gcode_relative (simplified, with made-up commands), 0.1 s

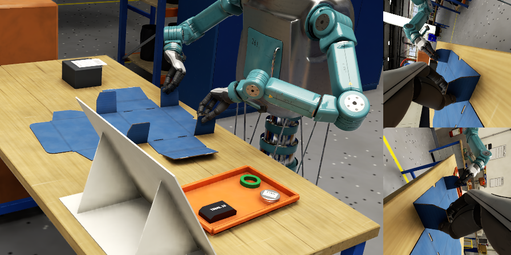R 442 -126 64, 55 14 -83, -6 99 13, 0, tips 16 40 123, 22 52 125, 5 52 124. L 450 136 64, 53 -19 -83, 12 98 -14, 0, tips 16 -40 124, 21 -52 126, 5 -51 125. Base. Camera 1393 1544 765, -49 -77 -40, -86 50 9

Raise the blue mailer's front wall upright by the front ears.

T1 G91 G1 X0.0 Y0.0 Z0.0 A-0.3 B0.4 C0.0 S0.0
T2 G91 G1 X0.0 Y0.0 Z0.0 A0.1 B0.6 C0.0 S0.6
